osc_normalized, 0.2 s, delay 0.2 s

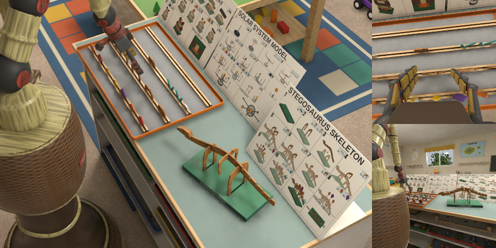R 288 459 95, 27 20 -94, 56 -83 -2, 95. Camera 743 -1068 1466, -11 67 -74, 99 16 -1

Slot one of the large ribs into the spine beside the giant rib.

[0.000, 0.008, -0.086, 0.011, 0.004, 0.000, -0.43]
